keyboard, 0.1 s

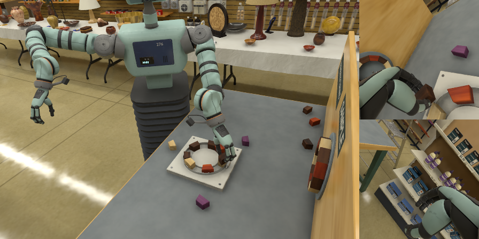R -573 504 818, 0 100 0, -37 0 -93, 41, tips 12 12 104, 17 66 105, 4 67 105. L 106 593 631, 1 100 0, -56 0 83, 20, tips 13 -24 104, 17 -56 105, 3 -56 105. Base. Camera 676, -4 56 83, 100 8 0

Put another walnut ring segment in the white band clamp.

L> a7 f2 s1 e1 x14
